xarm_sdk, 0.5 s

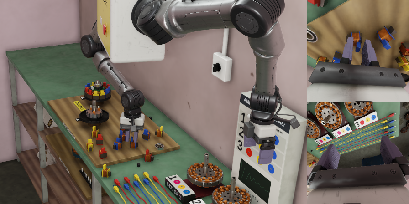R 301 -447 1135, 0 0 -100, 0 -100 0, 94. L 58 182 865, 0 0 -100, -94 35 0, 22. Base. Camera -350 -1648 1893, 24 88 -42, 97 -24 4
right.set_servo_cartesian([301.2, -446.8, 1134.6, -180.0, 0.0, 0.0])
right.set_gripper_position(850)
left.set_servo_cartesian([57.8, 182.2, 864.8, -179.9, -0.1, -110.5])
left.set_gripper_position(203)
base.move(0.0, 0.0, 0.0)

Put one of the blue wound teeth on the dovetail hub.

right.set_servo_cartesian([301.3, -446.7, 1134.6, -180.0, 0.0, 0.0])
left.set_gripper_position(4)
